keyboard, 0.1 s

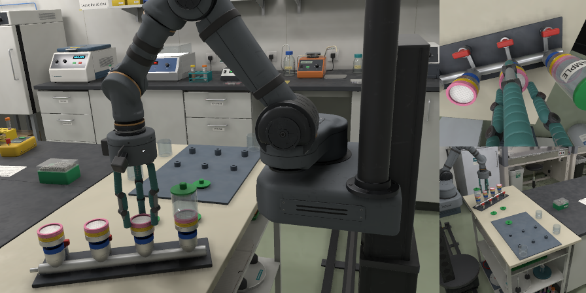R -202 436 860, 0 100 0, 80 0 60, 53. Base. Camera 564, -2 31 95, 100 6 0

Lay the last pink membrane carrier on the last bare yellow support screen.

> z14
